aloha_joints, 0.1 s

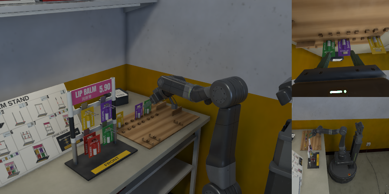R joints 18 11 82 15 42 -22, 571 -193 110, 72 -5 -70, 7 100 -1, 65. Torso joints 163. Base. Camera -225 886 708, 56 -73 -38, -79 -61 1
[0.318, 0.196, 1.438, 0.264, 0.738, -0.380, 0.59, 0.163, 0.000, 0.000, 0.000]

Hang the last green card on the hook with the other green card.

[0.406, 0.262, 1.349, 0.356, 0.771, -0.498, 0.59, 0.163, 0.000, 0.000, 0.000]
